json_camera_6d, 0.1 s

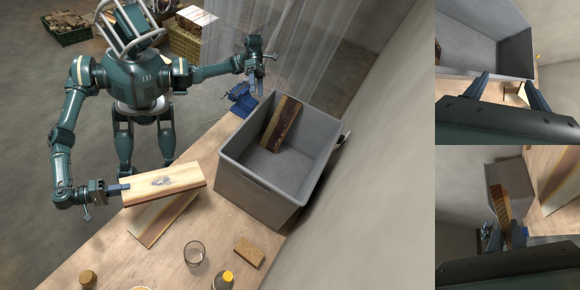R -332 160 927, 95 -11 28, -14 65 74, 16. L 163 -222 1047, 5 100 -4, -51 -1 -86, 72. Camera 1926, 12 -61 -78
{"right": {"position": [-0.332, 0.160, 0.927], "rotation": [0.266, 0.748, -0.608, -0.139, 0.654, 0.744], "gripper": 0.016}, "left": {"position": [0.163, -0.222, 1.047], "rotation": [0.859, -0.069, -0.507, -0.509, -0.010, -0.861], "gripper": 0.072}}

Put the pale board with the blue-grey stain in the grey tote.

{"right": {"position": [-0.333, 0.113, 0.889], "rotation": [0.319, 0.705, -0.634, 0.016, 0.664, 0.747], "gripper": 0.000}, "left": {"position": [0.107, -0.197, 1.024], "rotation": [0.889, 0.032, -0.457, -0.438, -0.235, -0.868], "gripper": 0.072}}
